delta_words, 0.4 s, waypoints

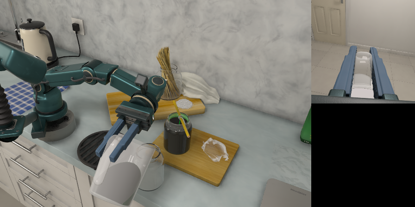R -95 402 418, -43 17 -89, -90 -1 43, 22. Camera 657, 0 55 83, 100 -1 0

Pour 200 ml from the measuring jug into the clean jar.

R right 2 away 2 tipnear 1 close 22
